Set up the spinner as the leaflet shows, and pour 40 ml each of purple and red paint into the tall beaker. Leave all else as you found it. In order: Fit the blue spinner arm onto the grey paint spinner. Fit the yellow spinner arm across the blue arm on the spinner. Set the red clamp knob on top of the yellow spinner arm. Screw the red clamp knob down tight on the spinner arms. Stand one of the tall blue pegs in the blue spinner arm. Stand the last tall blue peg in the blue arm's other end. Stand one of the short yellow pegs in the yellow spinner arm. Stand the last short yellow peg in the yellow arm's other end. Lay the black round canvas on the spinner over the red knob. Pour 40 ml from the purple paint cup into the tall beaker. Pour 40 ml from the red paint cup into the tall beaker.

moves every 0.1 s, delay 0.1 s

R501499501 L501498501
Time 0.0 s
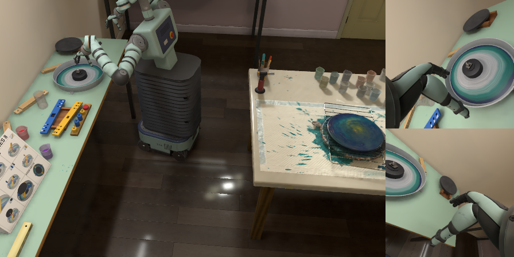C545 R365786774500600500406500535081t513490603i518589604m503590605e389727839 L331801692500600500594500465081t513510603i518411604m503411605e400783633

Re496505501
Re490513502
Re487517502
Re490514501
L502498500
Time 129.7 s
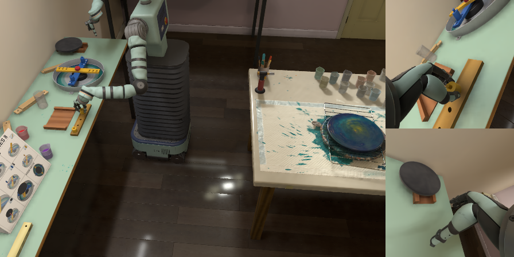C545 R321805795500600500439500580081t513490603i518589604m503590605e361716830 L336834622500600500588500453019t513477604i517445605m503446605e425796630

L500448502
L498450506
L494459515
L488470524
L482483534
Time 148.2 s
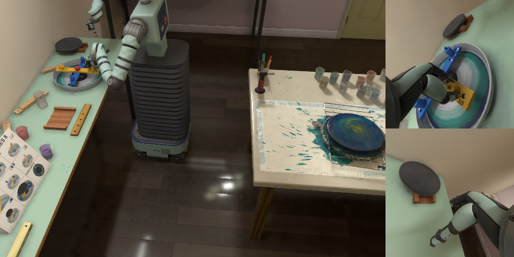C545 R321805795500600499439500579081t513490603i518589604m503590605e361716830 L334826716499600500588501453021t513478605i515445605m503444605e388800641

Lt500501500i499498500m500498500
L501497500t500502500i499498500m500498500
L501488500t500510500i500491500m500491500
L501478500i501489500m500491500
L501467501t500507500i501493500m500493500
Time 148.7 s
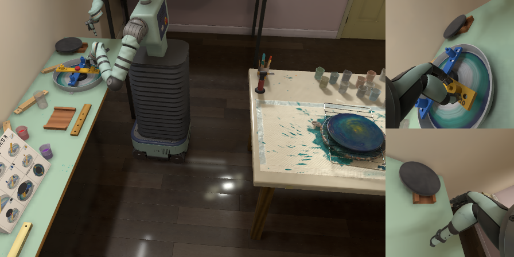C545 R321804795500600499439500580081t513490603i518589604m503590605e361716830 L334823716500600500588500453033t513484605i514438605m503438605e387800641

L500460499i503498500m500498500
L497464490
L494473478e497481483
L490483464e512482475
L487490457e521483473
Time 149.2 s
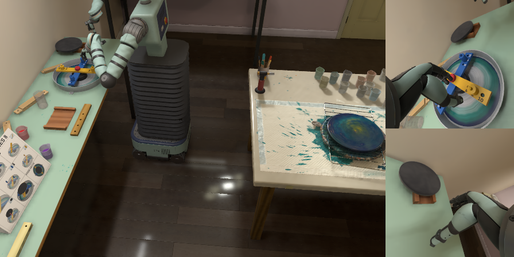C545 R321805795500600499439500579081t513490603i518589604m503590605e361716830 L332807709500600500588501453042t513488605i517434605m503434605e380792637

L491495469t499499500e516489482
L497497487
hold
L500499501
hold
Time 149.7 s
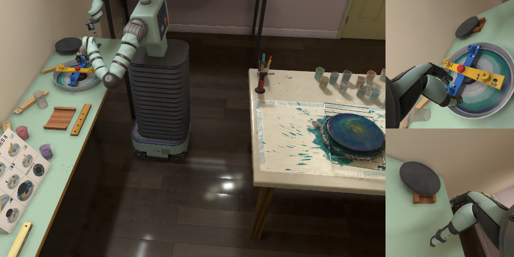C545 R321804795500600499439500580081t513490603i518589604m503590605e361716830 L328805698500600500588500453041t512487605i517434605m503434605e387786628

hold
hold
hold
B501504501
B506514503
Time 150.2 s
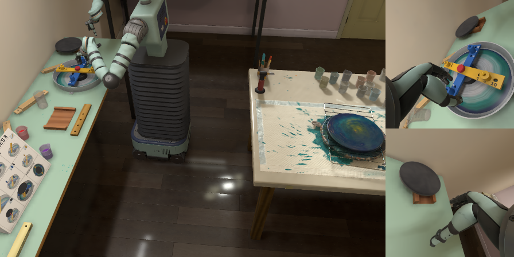C545 R321804795500600499439500579081t513490603i518589604m503590605e361716830 L328805698500600500588500453041t512487605i517434605m503434605e387786628

B512527505
R498499495501500500500 B516539508
L497502493501500500500 B519548510
B521552510
B521550510
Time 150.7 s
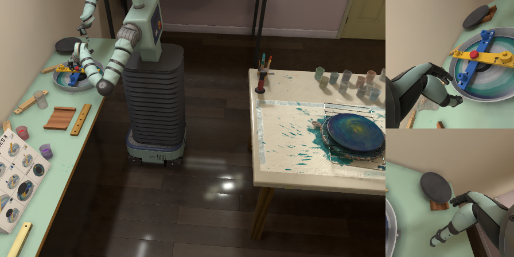C545 R309805774500600500437500578081t513490603i518589604m503590605e350716813 L319805677499600500590501456041t512487605i517434605m503434605e381786612

B518544509
B514534507
B509521504
hold
hold
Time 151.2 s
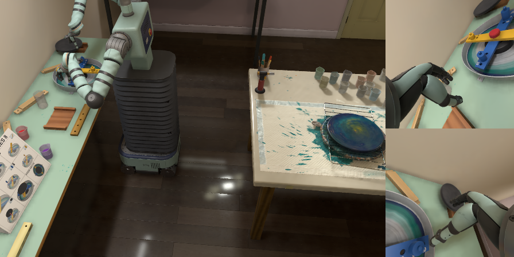C545 R298804752500600500435500576081t513490603i518589604m503590605e337716791 L310806656499600501591501458041t512487605i517434605m503434605e373786591

hold
hold
hold
hold
hold
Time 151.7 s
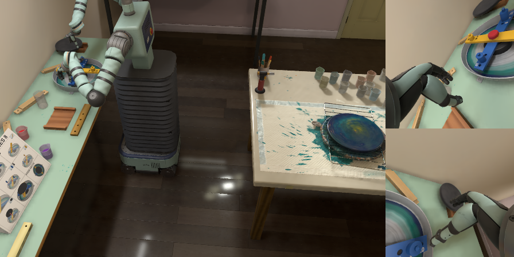C545 R299804753500600500435500576081t513490603i518589604m503590605e337716791 L311805657499600500591501458041t512487605i517434605m503434605e373786591

hold
hold
R501500508497503500500t500504501i500497501m500496500
R500501515494506500500t500509501i500491501m500491500
R499502523490509500500t500511501i500489501m500488500
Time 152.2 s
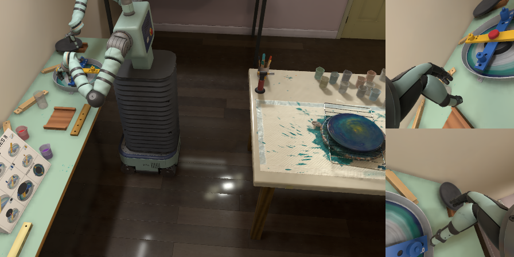C545 R299805755500600497438502578081t513492604i518588605m503588605e337717792 L311805657499600500591501458041t512487605i517434605m503434605e373786591

R498504528487511500500t500513500i500488500m500488500
R498504531486512500500t500511500i500490500m500488500
R499504532486513500500t500511500i500489500m500488500
R499504532486513500500t500502500i500499500m500498500
R499504531486513500500t500513499i500493499m500497499
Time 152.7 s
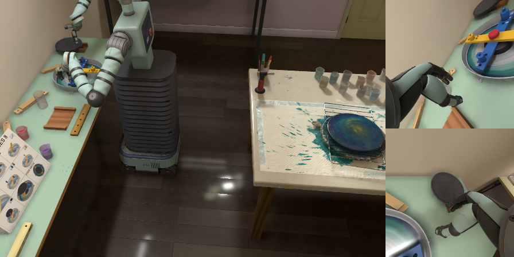C545 R297807770497596473456523587048t513509605i518570606m503569605e346722811 L311805657499600500591501458041t512487605i517434605m503434605e373786591

R499504530487512500500t500502500i500498500m500498500
R499504530487512501500t500504500i500495500m500495500
R499504530486513501500i500497500m500496500
R499505530486513500500t501514498i500491499m500497499
R499505530487512500500t500501500i500499500m500498500
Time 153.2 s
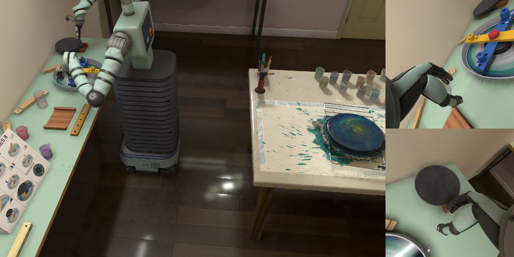C545 R296810786487586450477546586039t513514605i518565605m504565605e359728826 L311805657499600500591501458041t512487605i517434605m503434605e373787591

R499504530487512500500t500510498i500493499m500496499
R499504529486513500500t499494501i500503501m500500501
R499505529486513500500i500503500
R500505530487512500500
R500505529487513500500t500497500i500502500
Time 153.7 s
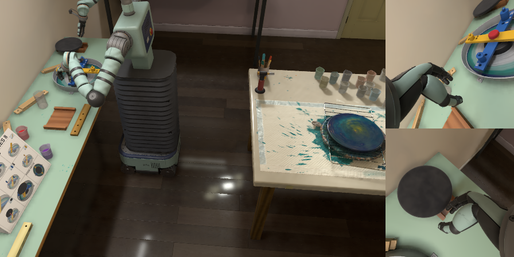C545 R294813802474571434497567574035t512516605i518563605m504564605e369733834 L311805657499600500591501458041t512487605i517434605m503434605e373787591

R500505528486513500500
R499504529486512501500
R499504528487512501500
R500505528487513500500
R500505528486513500500
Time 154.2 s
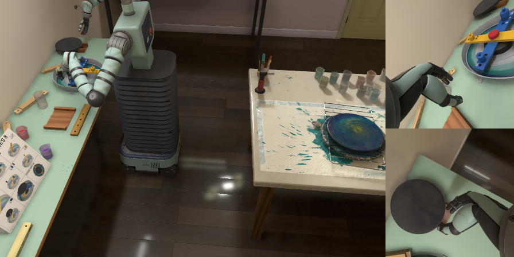C545 R293816818457552427512584553037t512515604i518564605m504564605e376738838 L311805657499600500591501458041t512487605i517434605m503434605e373787591

R499506527486512500500
R499508523488511500500
R498512517491509500500
R497518509494507500500
R496524502496505500500
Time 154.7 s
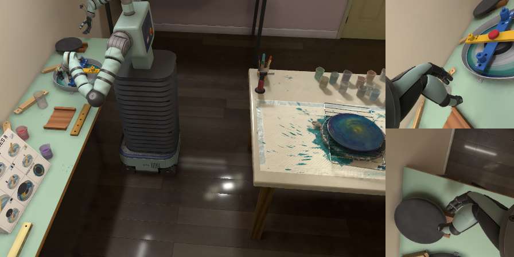C545 R291822830442536427521593529037t512515604i518564605m504564605e376748838 L311805657499600500591501458041t512487605i517434605m503434605e373787591

R495528496
R495529493
R497519494
R499507497
hold
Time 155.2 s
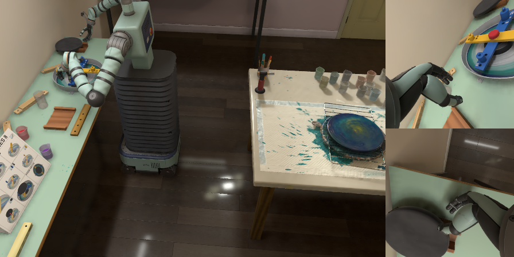C545 R288835829440534428522594526037t512515604i518564605m504564605e371759834 L311805657499600500591501458041t512487605i517434605m503434605e373787591

hold
R501498499
hold
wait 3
R500498498
hold
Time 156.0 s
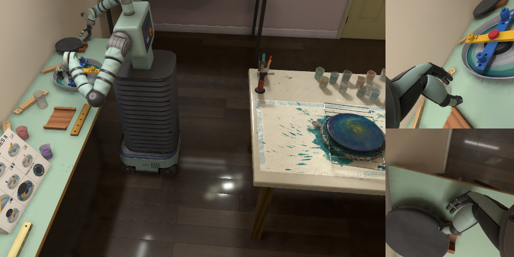C545 R288835829440534428522594526037t512515604i518564605m504564605e371759834 L311805657499600500591501458041t512487605i517434605m503434605e373786591

R501498499
hold
hold
R495500493
R489502487
R488501486
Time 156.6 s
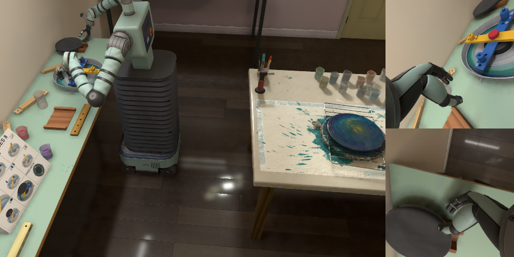C545 R286836826440534428522594526037t512515604i518564605m504564605e370759833 L311805657499600500591501458041t512487605i517434605m503434605e373786591

R491499487t500503500i500497500m500497500
R493499489t500505500i500495500m500495500
R495499492t500505500i500495500m500495500
R498498496t500505500i500495500m500494500
R500498498t500504500i500495500m500494500
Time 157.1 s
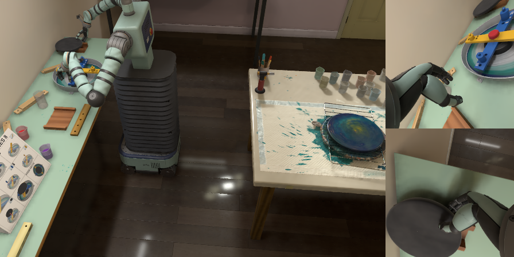C545 R282836821440534428522594526028t512519604i518560605m504560605e366761831 L311805657499600500591501458041t512487605i517434605m503434605e373787591

Rt500504500i500495500m500494500
Rt500504500i500494500m500494500
Rt500504500i500494500m500494500
Rt500499500i500494500m500494500
Ri500494500m500499500
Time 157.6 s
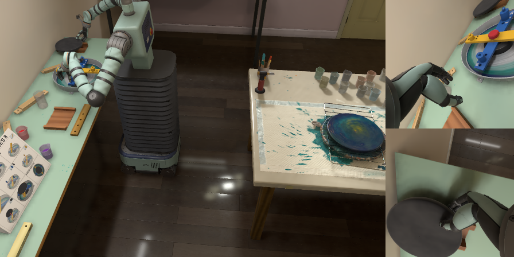C545 R282836821440534428522594526016t513523605i518552606m504552606e366761831 L311805657499600500591501458041t512487605i517434605m503434605e373786591

Rt501507498i500496498m500497498
Rt502519494i499492496m500495497
Rt503527490i499487494m500492496
Rt503526490i499485494
Rm501491496
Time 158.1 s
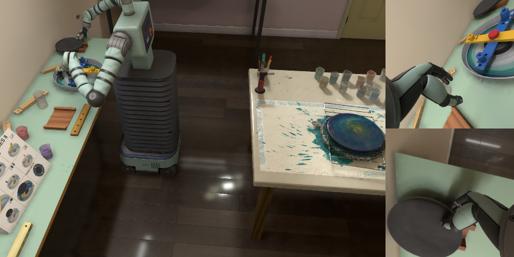C545 R282836821440534428522594526011t513527603i517550605m503550605e366761831 L311805657499600500591501458041t512487605i517434605m503434605e373786591

Rt503522492
Ri499485493
Rm500491496
hold
R501498500499500501500
R502497500498500502500
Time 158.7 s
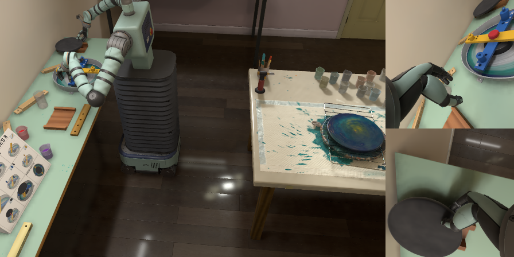C545 R282836821440534428522594526009t512527604i515549604m504549605e366761831 L311805657499600500591501458041t512487605i517434605m503434605e373786591

R502496499496500503500
R503494499493500506500
R504492500491500508500
R504492500490500508500t503523490i502487495m500493497e507508501
R504490500490500508500
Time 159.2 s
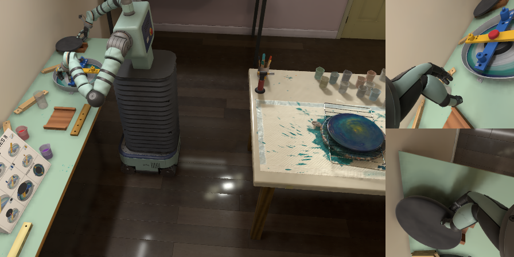C545 R282833821437519425512598515009t512526604i515547604m504548604e369764832 L311805657499600500591501458041t512487605i517434605m503434605e373786591

R505484500493500506500
R507476499496500504500
R508469499t502525489i499490496m500495498
R508466498499500501500
R508466497499499501500
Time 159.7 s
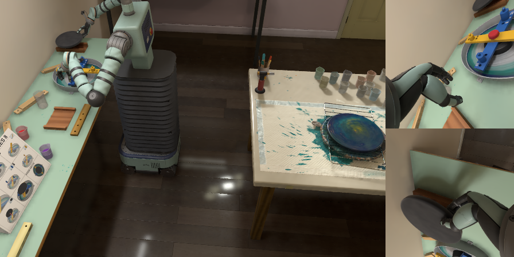C545 R285822821436508424505600506008t513526604i518546604m503547604e376760836 L311805657499600500591501458041t512487605i517434605m503434605e373786591

R508469495499498500500
R507474489499495500500
R506480480499491501500
R504488470499487501500
R504494463499484500500
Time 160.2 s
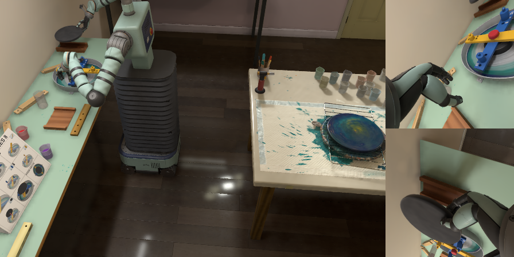C545 R289809814444507418504600506008t513526604i518547604m503547604e380750839 L311805657499600500591501458041t512487605i517434605m503434605e373786591

R504496459500482500500
R503498457500482501500
R503498456499482501500e479504490
R503497456499482500500
R503498456499481500500m501496499
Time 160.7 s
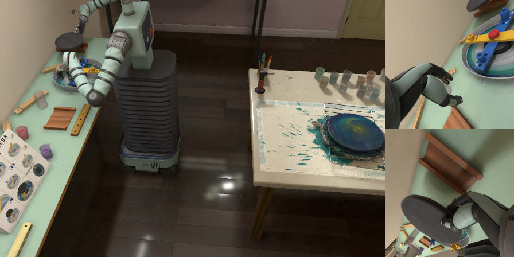C545 R291808790474506404502600506008t513526604i518547604m503547604e372752836 L311805657499600500591501458041t512487605i517434605m503434605e373786591

R504498456499481500500
R504498457499482500500
R503498457500482501500
R503498456500482501500
R503497455499482500500
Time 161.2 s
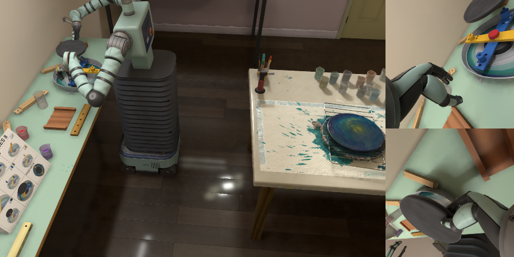C545 R294808766509506401499600506008t513526604i518547604m504548604e360754827 L311805657499600500591501458041t512487605i517434605m503434605e373786591

R503497455499482500500
R504498456499482500500
R504498456499482500500
R504499458499483500500
R503503471499489500500
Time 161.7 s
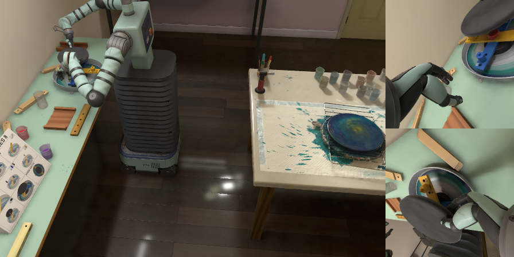C545 R296808742543505410498600504008t513526604i518547604m504548604e345757811 L311805657499600500591501458041t512487605i517434605m503434605e373786591

R502508485500494501500
R502507495
R502504500
hold
hold
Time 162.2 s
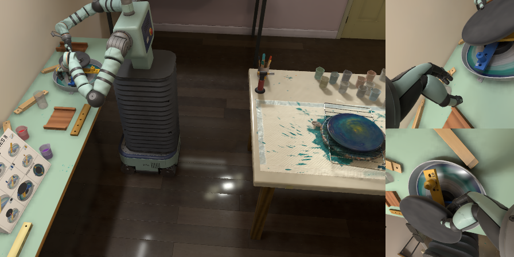C545 R297812736550506414497600505008t513526604i518547604m504548604e340760803 L311805657499600500591501458041t512487605i517434605m503434605e373786591

hold
hold
hold
R502498501499500499500
hold
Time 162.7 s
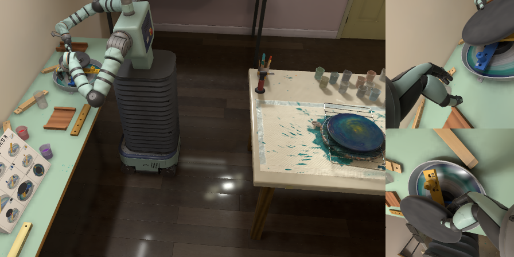C545 R297812736550506414497600505008t513526604i518547604m504548604e340760803 L311805657499600500591501458041t512487605i517434605m503434605e373786591

hold
hold
R503504500498500498500
R504510500497500496500
R504512500496500496500
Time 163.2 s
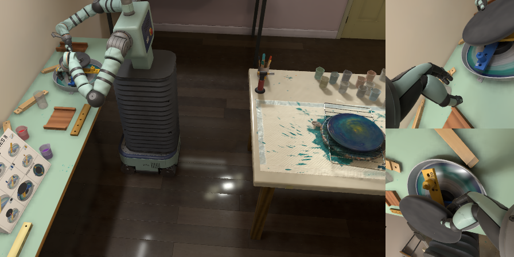C545 R297814736550503414499600503008t513526604i518547604m504548604e340761802 L311805657499600500591501458041t512487605i517434605m503434605e373786591

R504511500496500496500
R503509500
R502506500
R502505500
R502505500
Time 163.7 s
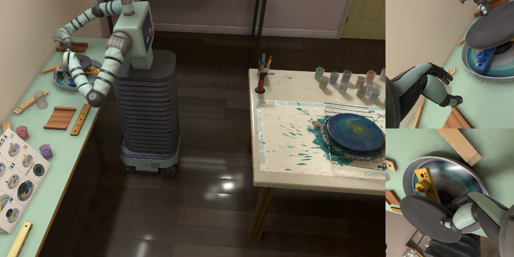C545 R298819736550497414504600499008t513526604i518547604m504548604e340766799 L311805657499600500591501458041t512487605i517434605m503434605e373786591

R501505500
R501505500
R501505500t502526488i499490496m500496499
R502504501
R502501501
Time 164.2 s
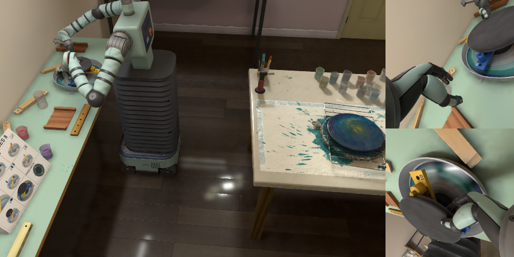C545 R298823736550497414504600499008t513526604i518547604m504548604e340768796 L311805657499600500591501458041t512487605i517434605m503434605e373786591

hold
hold
R501499500500500500500t501513495i499495498m500498499 L499498495500496501500t500506500i500495500m500494500
Rt500499500i500499500m500499500 L498498488501492502500t500511500i500489500m500489500
Ri500501500m500501500 L497498480502487502500t500516500i500484500m500484500
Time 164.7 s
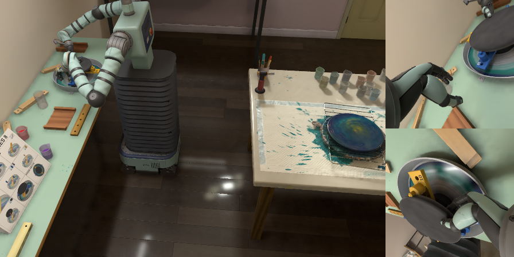C545 R298824736550498414504600499009t513525604i518547604m504548604e340769796 L310805655498600500592502462046t512490605i517431605m503431605e374786590

Rt500499500i500502500m500502500 L496498474502483503500t500515500i500486500m500485500
Ri500503500m500503500 L495498472502482504500i500491500
Rt500500499i500503500m500503500 L495498473502481503500e514505499
Rt500494500i500510501m500510501 L495498473502481503500
R501499502t500490500i500513501m500513501 L494498473501482504500
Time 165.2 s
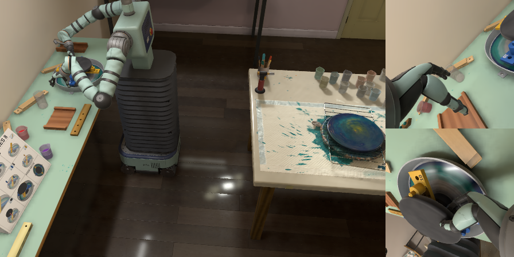C545 R298824736550497414504600499017t512522604i518551604m504551604e340769796 L307805641492600504599508494079t512506604i517414605m503414605e382787588

R497498509 L494498473501482504500
R493495515t500496500i500507500 L495498473502481503500
R492489517i500503500 L496498473502481503500
R493482516499500500500t500501500m499501500 L495498474502482504500
R496472513 L495498474502482504500
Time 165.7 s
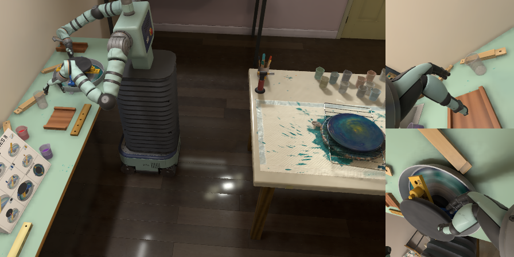C545 R294821742550497413504600499037t512514605i518564605m504564605e339768795 L303805626485599504595513529080t512507604i517415605m503414605e388789588

R501466511 L496498474502482503500
R509473517 L497498474501481503500
R516484524e511485528 L498498475501481503500
R524497532 L498497475502481504500
R530508537 L498498476502482504500
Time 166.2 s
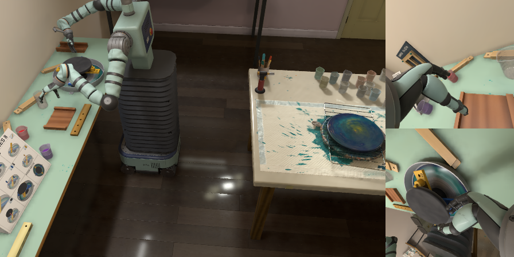C545 R298809752550497413504600499037t512514605i518564605m503564605e342759807 L301804611478598502578517561080t512507604i517415605m503414605e390792590

R533513539 L499498476501482503500
R534514540 L500497477502482503500
R533514540 L500498477502481503500
R531513538 L501499476501481503500
R521508524 L502498476501482504500
